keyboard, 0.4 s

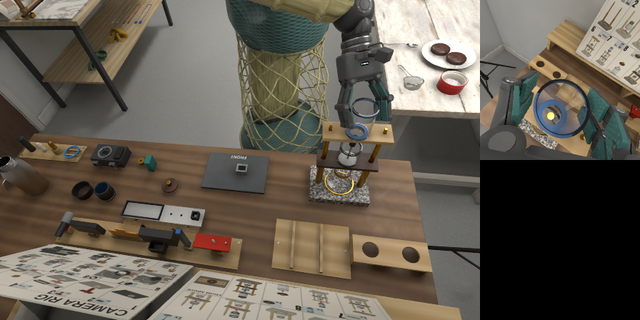R 233 505 452, 12 72 -69, -98 0 -18, 72. Camera 846, -9 81 57, 99 11 0

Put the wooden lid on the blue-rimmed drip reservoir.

> a2 r16 w16
